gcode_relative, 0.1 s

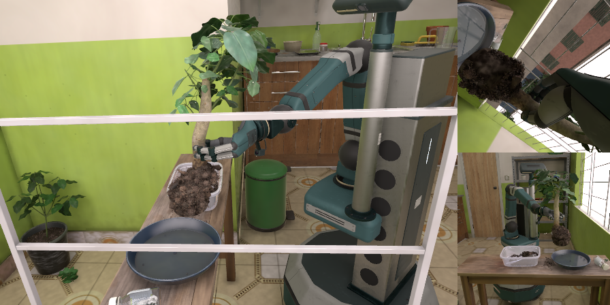R 127 612 245, 64 76 -5, -76 65 -1, 22, tips 16 29 124, 24 66 126, 6 65 126. Camera -433 998 509, 71 -60 -38, -66 -75 -4

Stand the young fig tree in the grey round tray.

G91 G1 X-10.5 Y9.6 Z-3.8 A0.0 B-0.3 C0.8 S6.7
